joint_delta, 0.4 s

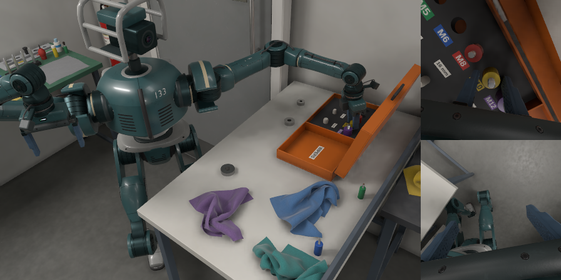R joints 141 59 -96 116 -48 110 -116, 300 -239 291, 0 0 -100, 0 -100 0, 110. L joints 81 115 -85 79 88 -82 47, 175 741 48, 1 14 -99, 99 -13 -1, 37. Torso joints 251. Base. Camera 1143 55 879, -78 11 -62, 21 97 -9

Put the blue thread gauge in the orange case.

L481511636534490387500500 B500500500
